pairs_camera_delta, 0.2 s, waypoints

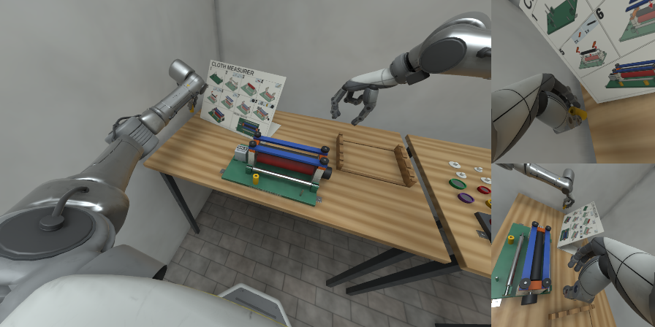R 302 -141 512, 0 68 74, -64 -56 52, 40, tips 14 23 134, 26 78 135, 7 79 135, -11 43 71. L -285 -302 887, -29 63 72, -8 74 -67, 12, tips 16 -36 134, 26 -65 135, 6 -64 135, -11 -47 60. Base. Camera 541, 0 -68 -73

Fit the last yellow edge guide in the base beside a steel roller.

R: position x=+0 y=+0 z=+0 grip=+1 thumb thumb_x=-1 thumb_y=+0 thumb_z=+0 index index_x=+0 index_y=+0 index_z=+0 middle middle_x=+0 middle_y=+0 middle_z=+0 ring ring_x=+0 ring_y=+0 ring_z=+0 | L: position x=+13 y=-26 z=-47 rotation rx=-0.6 ry=+5.1 rz=+4.8 grip=-12 thumb thumb_x=+0 thumb_y=-15 thumb_z=-5 index index_x=-2 index_y=+8 index_z=-3 middle middle_x=+0 middle_y=+6 middle_z=-3 ring ring_x=+0 ring_y=+0 ring_z=+0 | base forward=+0 left=+0 turn_left=+0.0
